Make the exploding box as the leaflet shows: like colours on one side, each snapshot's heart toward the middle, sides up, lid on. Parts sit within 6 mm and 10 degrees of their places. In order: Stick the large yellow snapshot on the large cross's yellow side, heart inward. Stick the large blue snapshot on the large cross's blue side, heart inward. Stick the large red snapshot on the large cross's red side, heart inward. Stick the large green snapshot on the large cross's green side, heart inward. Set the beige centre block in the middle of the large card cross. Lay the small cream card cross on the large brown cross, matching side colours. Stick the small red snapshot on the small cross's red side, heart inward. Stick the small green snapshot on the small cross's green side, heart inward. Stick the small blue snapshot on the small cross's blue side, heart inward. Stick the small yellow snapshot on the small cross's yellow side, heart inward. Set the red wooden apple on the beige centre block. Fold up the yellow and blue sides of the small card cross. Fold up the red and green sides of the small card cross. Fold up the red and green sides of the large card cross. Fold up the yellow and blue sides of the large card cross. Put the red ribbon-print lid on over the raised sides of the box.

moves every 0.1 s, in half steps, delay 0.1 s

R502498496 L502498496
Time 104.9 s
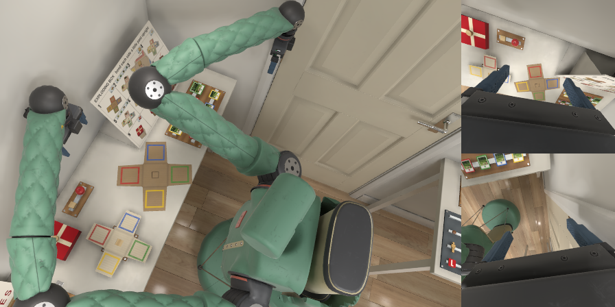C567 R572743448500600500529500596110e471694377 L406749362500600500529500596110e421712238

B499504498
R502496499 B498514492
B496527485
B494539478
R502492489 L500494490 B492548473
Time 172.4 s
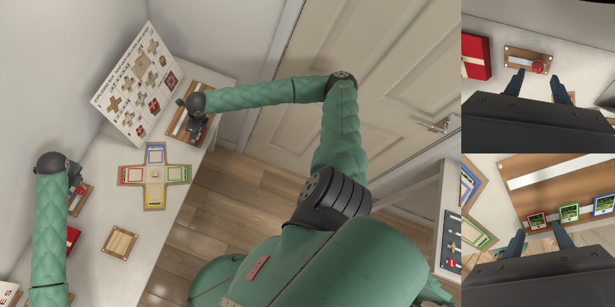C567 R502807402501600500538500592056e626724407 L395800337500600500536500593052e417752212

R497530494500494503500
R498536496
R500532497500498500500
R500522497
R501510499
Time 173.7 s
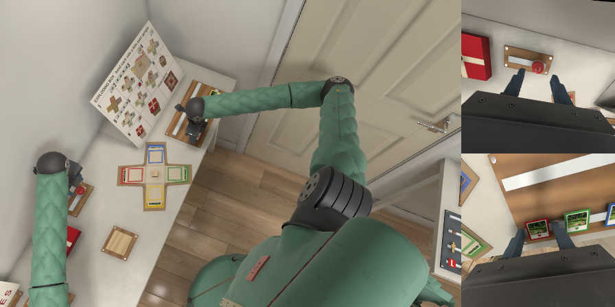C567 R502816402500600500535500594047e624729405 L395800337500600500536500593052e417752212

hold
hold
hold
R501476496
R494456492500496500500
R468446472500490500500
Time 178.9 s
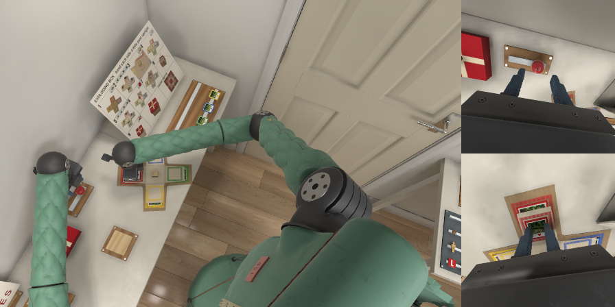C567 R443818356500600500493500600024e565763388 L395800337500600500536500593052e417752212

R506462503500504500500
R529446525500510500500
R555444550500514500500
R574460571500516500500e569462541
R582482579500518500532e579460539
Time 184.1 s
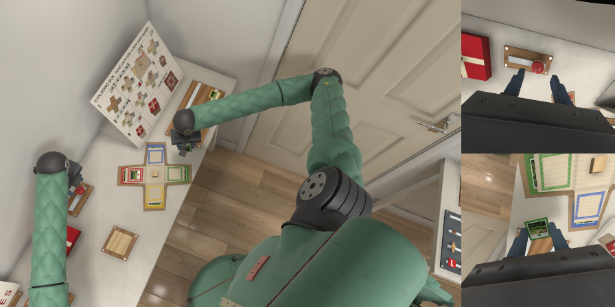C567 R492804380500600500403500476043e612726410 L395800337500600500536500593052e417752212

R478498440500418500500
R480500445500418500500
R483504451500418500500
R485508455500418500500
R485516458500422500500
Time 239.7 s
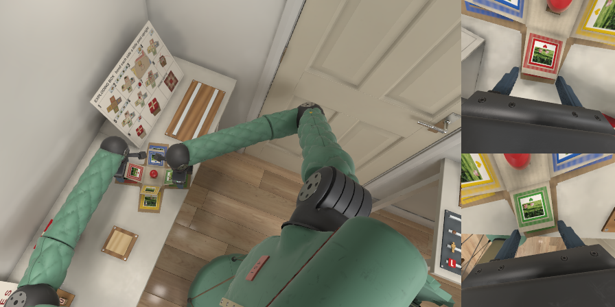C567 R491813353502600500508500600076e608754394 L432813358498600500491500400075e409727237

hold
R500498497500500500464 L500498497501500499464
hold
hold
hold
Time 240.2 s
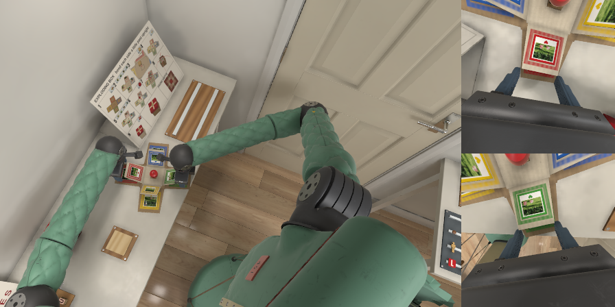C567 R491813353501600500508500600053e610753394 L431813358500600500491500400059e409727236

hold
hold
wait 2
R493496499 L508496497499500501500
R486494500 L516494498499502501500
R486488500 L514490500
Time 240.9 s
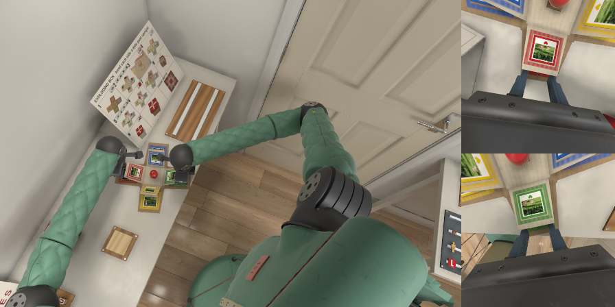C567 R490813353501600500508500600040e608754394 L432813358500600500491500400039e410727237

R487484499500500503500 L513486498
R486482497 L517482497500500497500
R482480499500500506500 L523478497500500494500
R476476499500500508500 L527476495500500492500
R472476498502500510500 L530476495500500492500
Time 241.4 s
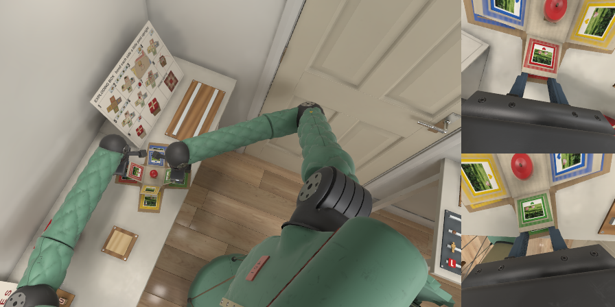C567 R486809353498600500509500600040e606754394 L435809358501600500491500400039e409726237

R469480498502498510500 L532478495500500492500
R467482499502498510500 L535482495498500490500
R469486501502500513500 L534486494498500487500
R467490499500500517500 L537490494500500483500
R470494499500500517500 L532494495500500483500
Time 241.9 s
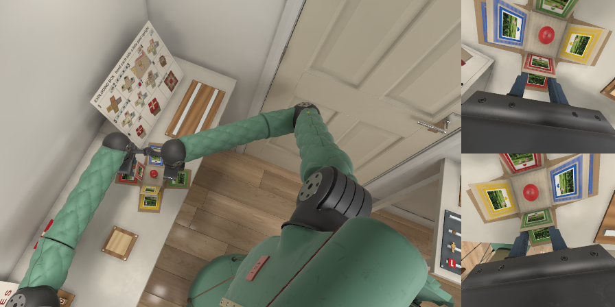C567 R478804354489599501508500600040e603755394 L444804357511599499491500400039e410728236

R474496498502500516500 L528496497498500484500
R480498498502500513500 L523496497498500487500
R484498499500500511500 L517498497500500489500
R489498500500500508500 L511500497
R493498499 L508500497501500496500
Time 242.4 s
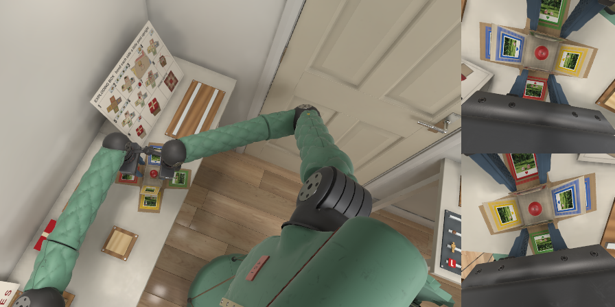C567 R471804354476597502508500600040e604757392 L451804356524597497491499400039e412732235

R496498496500500503500 L506498497500500497500
R501498496 L500496497
R508496497501500496500 L494494497502500504500
R517494497501500490500 L486494497502500510500e496484513
R527496495498500484500 L475496501502500516500
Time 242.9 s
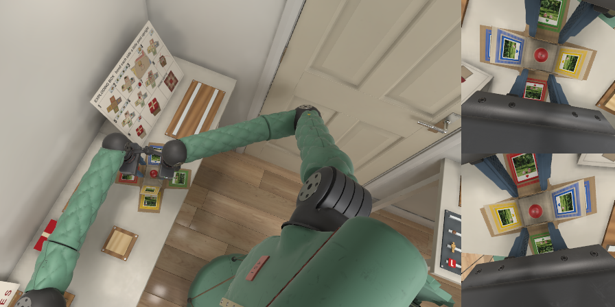C567 R471804355475597502508500600040e604757392 L451804356525597498491500400039e412732235

R537498496498500479500 L463498501502500521500
R548506496500500477500 L456506499500500523500
R555512495500500477500 L446510501502500521500
R554516493500500483500 L449514501500500517500
R549514495500500489500 L453512500502500513500
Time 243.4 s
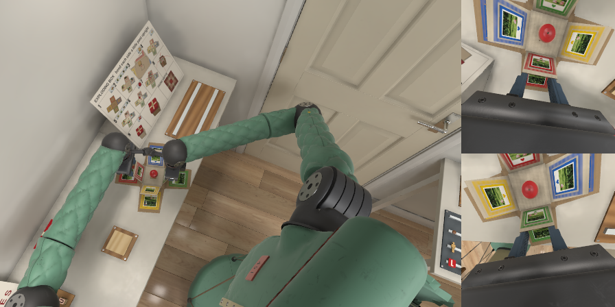C567 R481806354492600501508500600040e605755394 L441806357508600499491500400039e409727236

R534500496498500493500 L470500499502500507500
R520486497 L480488498
R511486497 L490486499
hold
hold
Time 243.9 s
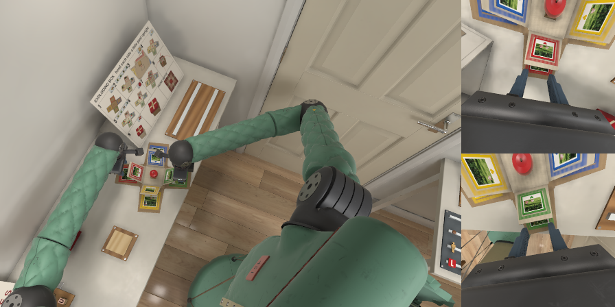C567 R489806353498600500508500600040e609752395 L433806358502600500491500400039e408725236

hold
R516498498501500496500 L473500493500498508500
R532500498501498493500 L446506490500496514510
R547508498500498489500 L447518491502494516500
R555516497500496486510 L465528494502496516500
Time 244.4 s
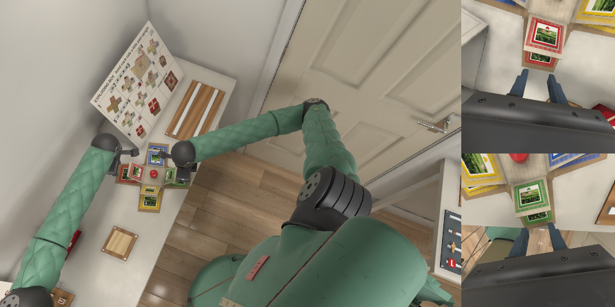C567 R494807353502600500507500600040e611750396 L425808357495600500493499400039e407724236

R540520499500496486500 L484520496
R521520498
R506512497500500497500
hold
hold
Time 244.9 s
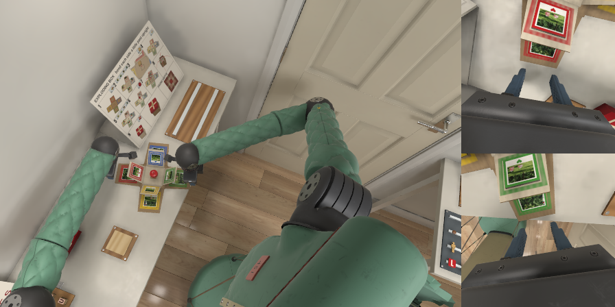C567 R501812353510600499506500600050e614749396 L422812357490599500494500400049e408724236

hold
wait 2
R503512497500500486500 L499510499502500513500e508498521
R506524497500500477500 L496524502500500523500
R503528497500500483500 L497530500500500517500
R501526499 L499526499
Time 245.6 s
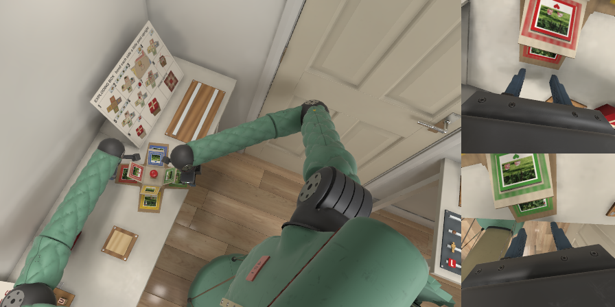C567 R502815353520598499505500600050e610752395 L421815358480598501494500400049e408724238

R501518499 L501518499
R503510497 L503508497
R500504497 L501502496
L503502497
R494502497 L508502497
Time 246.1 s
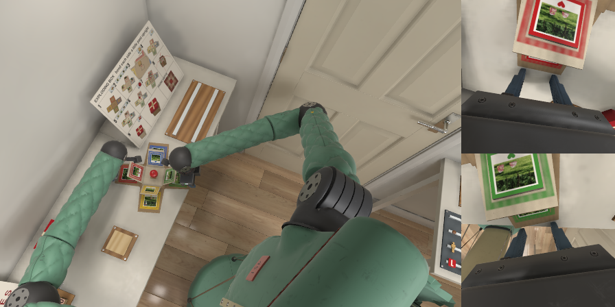C567 R502819353521598499506500600050e609754393 L421819358479598501494500400049e410726238

R489502497 L514502497
R489502497
R491500497
R491494497 L510496498
R490488499 L510488498
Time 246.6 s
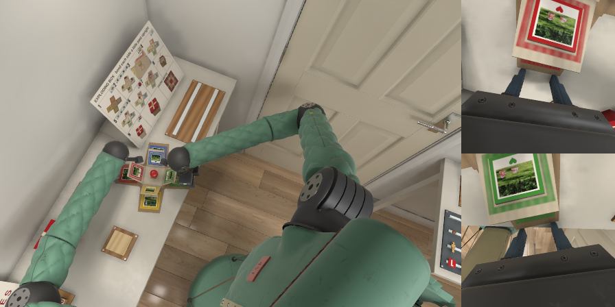C567 R501819353522597499506499600050e607755393 L422819357478598501494500400049e410726239

R489480497500500500500 L510480498499500501500
R489472497500500497500 L513474498500500506500
R490472496498500496500 L516476498502500507500
R489474497499500496500e469494512 L517478497500500506500
R489476497500500494500e465488516 L518478498500500506500
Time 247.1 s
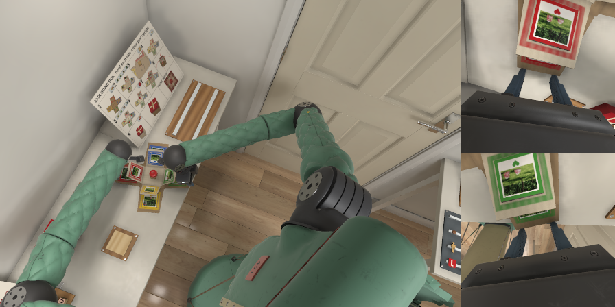C567 R500815353528596499505500600050e604755394 L422814357472596501495500400049e409724239

R487478499500500494500e465488516 L517480500501500504500
R487480499500500494500e465488513 L518480498502500504500
R487480499498500496500e468488513 L518482498502500504500
R487486499e473486513 L517488500
R493492499e485486513 L513496498500500497500
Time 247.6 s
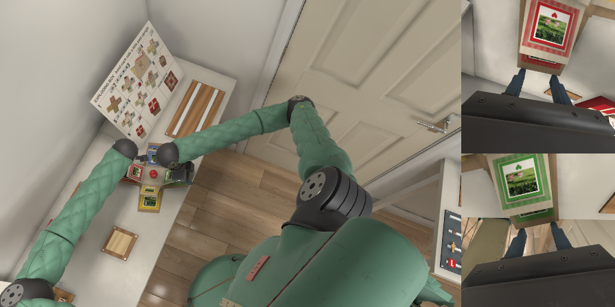C567 R499810353536593498506500600050e597751398 L423809357464593502494500400049e408720240

R501496499502500510500e506484511 L504498498500500492500
R513498498502500516500 L493500499501500484500
R520506497500500517500 L484506499500500480500
R521516495499500518500 L480516498500500480500
R513526495500500517500 L491524497500500483500
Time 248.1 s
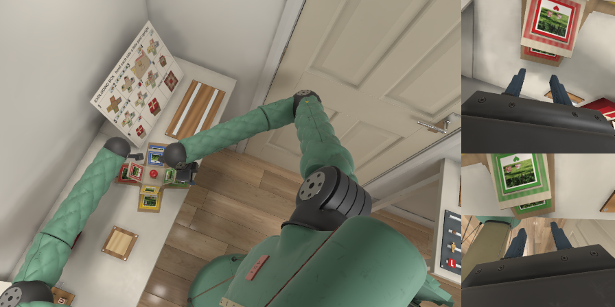C567 R501811353526596499506500600050e602746401 L421811358474597501494500400049e408721239

R504530498502500516500 L497530497500500486500
R499528499500500511500 L503528497501500490500
R496522499500500506500 L504522498500500494500
R496514499500500503500 L503514497
R497506497 L506506497
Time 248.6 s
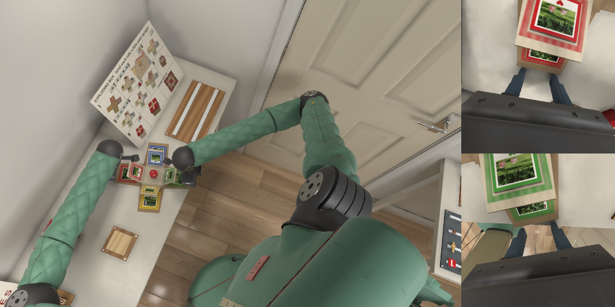C567 R502819353516599499506500600050e608746400 L421819358484599500494499400049e410727238

R494500497 L510500496e506502511
R489500497 L515500495e507502513
Le507504513
R491498497 L508498500
R491494497500500503500 L508494500
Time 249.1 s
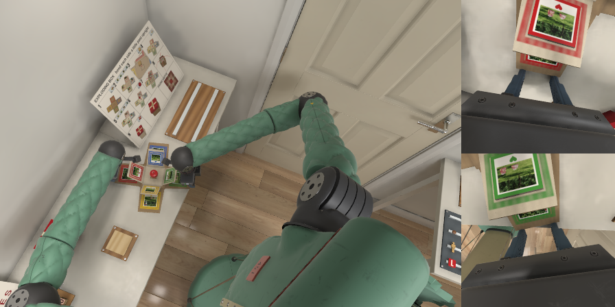C567 R501819353517598499506500600050e607746400 L422819357483599501495500400049e410726238

R491488497 L508488500500500497500
R491480497502500507500 L510482498500500494500
R491476497500500511500 L513478498500500492500
R490476496500500511500 L514478497500500489500
R489478497500500511500 L516480498500500489500
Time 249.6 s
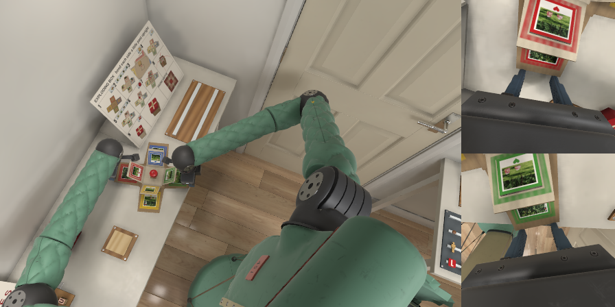C567 R500816353514599499506500600050e608745400 L422816357486599500494500400049e409725237

L513488498
R493494499
hold
hold
R493492499500500506500 L513494498500500494500
R490484499500500508500 L513486498500500492500
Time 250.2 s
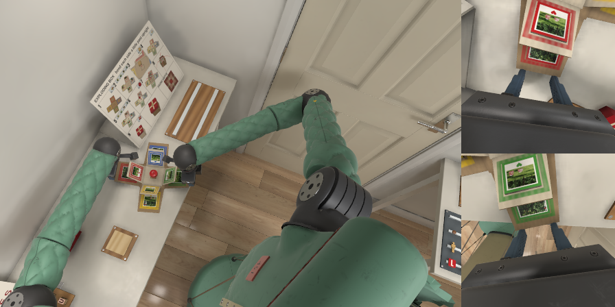C567 R500814353511599500506500600050e609744401 L422814357490599500494500400049e408725237

R487478499500500511500 L517478497500500489500
R486474497500500514500 L520474497500500486500
R480470498500500514500 L524472498500500489500
R477468498500500508500 L527470498500500492500
R472464498500500508500 L532468498500500492500
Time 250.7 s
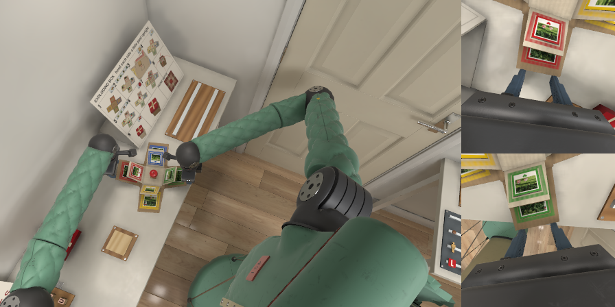C567 R497808353502600500506500600050e611741402 L425807357498600500494499400049e407724235

R469468498500500508500 L535470498500500492500
R465472499500500508500 L538472498501500490500
R462474499502500510500 L540474496501500490500
R460478498500500511500 L541478495501500490500e504502507
R459482497500500511500 L544482495500500489500
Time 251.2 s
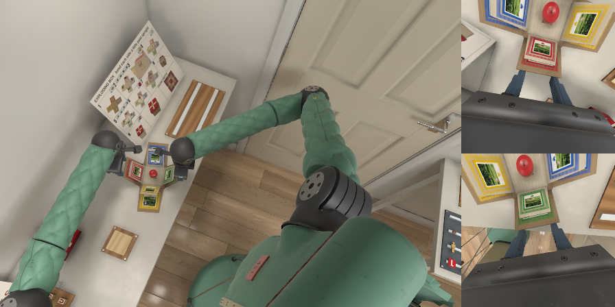C567 R487800354493600500506500600050e606742403 L436800357507600500494500400049e407723234

R458488498500500517500 L545488496498500484500
R458494498502500521500 L548494496500500480500
R459496499502500521500 L542496496501500479500
R463498498500500520500 L537498496500500480500
R465500499500500520500 L537502496498500479500
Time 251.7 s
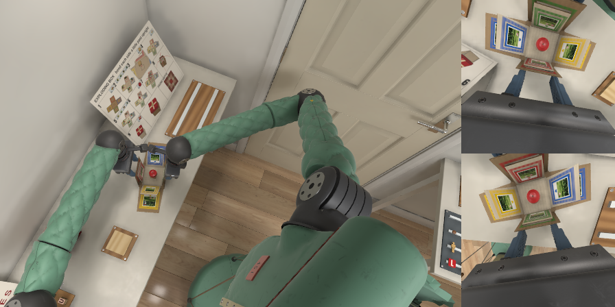C567 R475799354476597501506500600050e605745401 L447799356524597498494500400049e409729234

R467502499502500518500 L534502496500500480500
R472504498500500517500 L531504497500500483500
R479506496500500514500 L524504495500500489500
R487504499502500510500 L517502497501500493500
R493500499 L510502496
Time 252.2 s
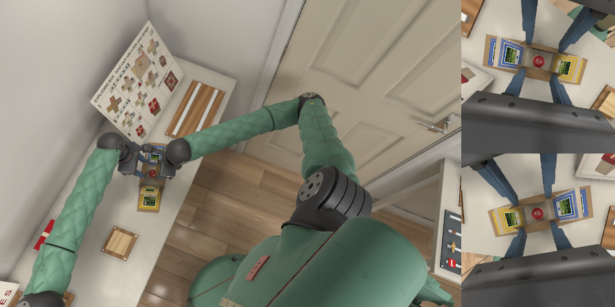C567 R469801355463593502506500600050e606747399 L454800356536593498494500400049e412734233

L503498497
R503496497 L497496497
R514494497500500494500 L487492499500500506500
R525490497500500486500 L476490499499500513500
R540488496498500479500 L463488498499500521500
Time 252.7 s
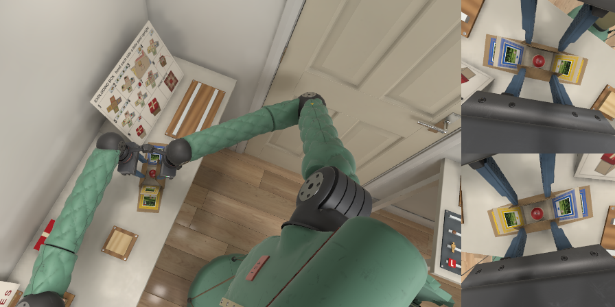C567 R470800355466594502506500600050e606747399 L452800356534594498494500400049e411734233

R551490496498500473500 L452490498502500527500e486462514
R562498496499500469500 L439496500502500532500
R568508493501500467500 L434506500502500532500
R568518493501500473500 L436518500501500525500
R565524496500500480500 L436524500502500518500
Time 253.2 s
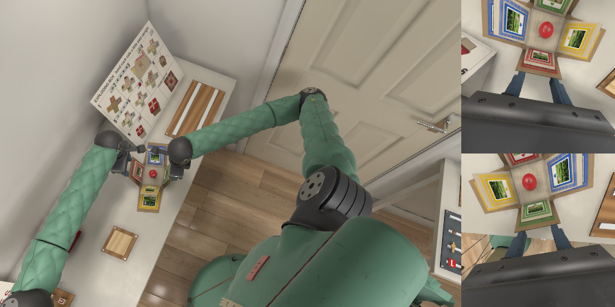C567 R485801354491600501506500600050e606743402 L437801357509600499494500400049e407725234

R552516498498500490500 L450516500502500510500
R537502496498500496500 L466500498500500506500
R520494497 L482494496
hold
hold
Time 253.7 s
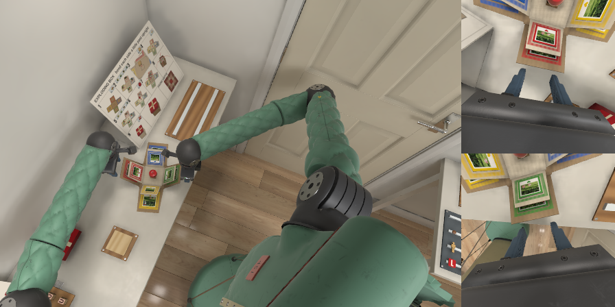C567 R496803353498600500506500600050e612739403 L427803357502600500494500400049e407723234

hold
R500476503501492499500 L503474494500492500500
R500456514501482499500 L504456482500482500500
R497458547501462499500 L506458448500462503500e482492464
R492472581501442496500 L512472412499440504500e479504433
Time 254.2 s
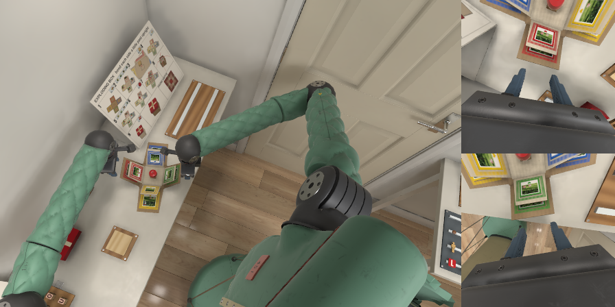C567 R495797358499600500491500600050e612734406 L428797352501600500509500400049e404721229

R481484604501430493500 L520484389497430506500
R468492608503428494500 L533494385497428506500
R444496599504426496500 L557500397497426506500
R421498582504424496500 L583500413496424504500
R402506564504422496500 L602508431494422503500
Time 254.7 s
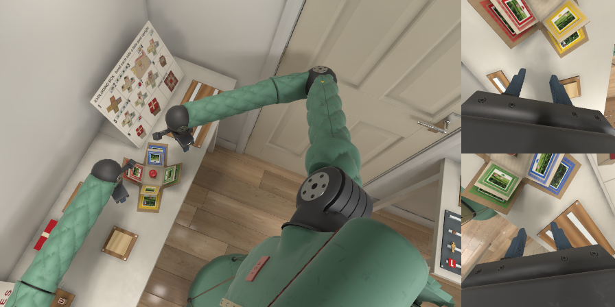C567 R486795383503600503435500576050e608725412 L437795327496600498566501425049e400726210

R399516545507424496500 L602518451494424503500e533562501
R413542530507424498500 L588544466493426502500
R438564518507428498500 L563564475493428502500
R469562506506446500500 L535562484496446502500
R490548499504466501500 L517548491497466500500
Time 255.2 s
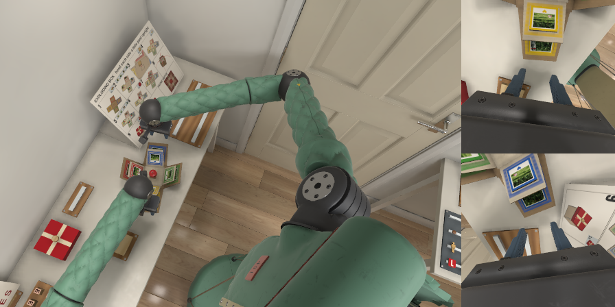C567 R464807395503600509401501517050e587732411 L459807316498599490599500484049e410744205

R500524497503482503500 L506524497500482500500
R501506496501494501500 L501506499500494500500
hold
hold
R497512500511500500500 L496512496490502502500
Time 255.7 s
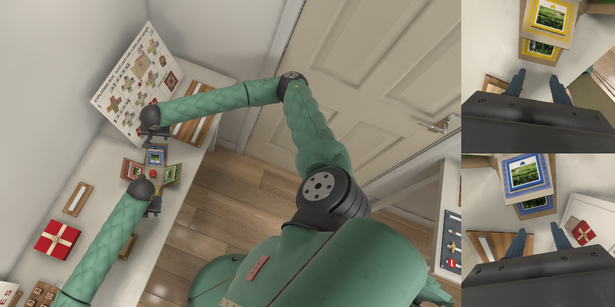C567 R464812395501599510400500506050e586733411 L459811315499599489600500495049e413750204

R496524501521500501500 L491526495480502500500
R497528500517502500500 L493530496484502499500
R499524499 L496524499494502500500
R501518496 L499518496
R501512496 L501512496
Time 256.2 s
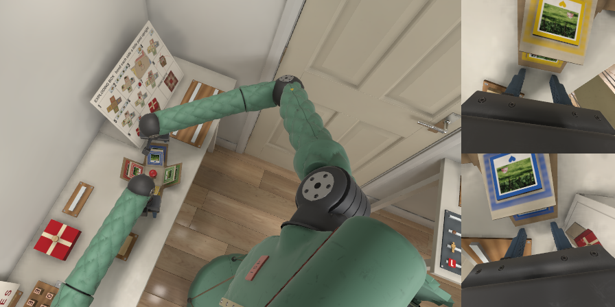C567 R463818395502598521400500506050e583737409 L458818315498598479600500493049e415751209

hold
R501502496 L501502499
R501502490 L502502504
R501502484 L502502510
L502502510
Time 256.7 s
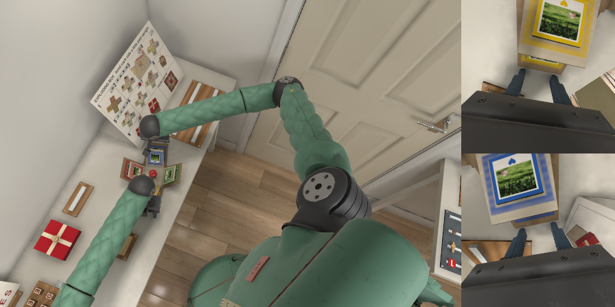C567 R463819395501598522400500506050e583737409 L458819315498598479600500493049e415751209

R500502492
R501496490 L502496507
R501488490 L503488508
R500480489503500500500 L503480508500500500500
R500476486506500500500 L502474507496500502500
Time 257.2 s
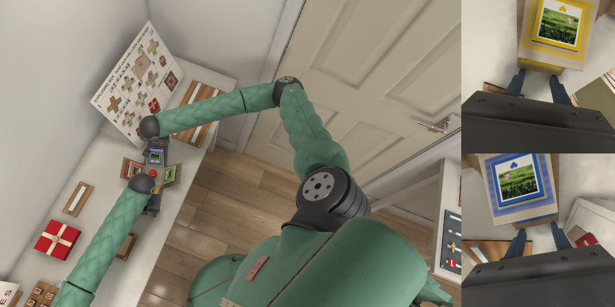C567 R463818395502597522400500506050e583738409 L458818316498597478600500494049e416751210

R500474483506500500500 L503474508494500500500
R500476483506500500500 L503476508494500500500e498484531
R501478482506500500500 L502476510494500500500e492476534
R501478482506500500500 L502476513494502500500e489472537
R500482483506500500500 L502478513494500500500e489470537
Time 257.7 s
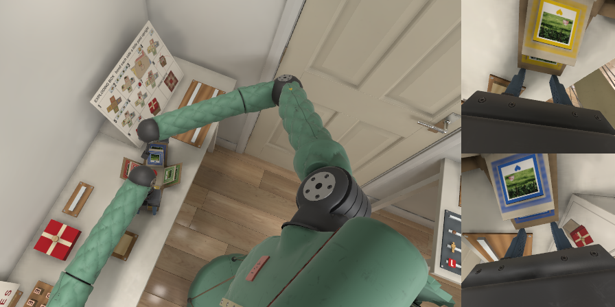C567 R463812394502595532400500506050e581736409 L458812317498595468600500493049e414746218

R498484482503500500500 L502480513497500500500e489470537
R500488483500500500500 L502486510500500500500e489472529
Le489476517
R501498496492500500500 L501496499510502501500e486478497
R502500507484500502500 L501498487517502500500e483480478
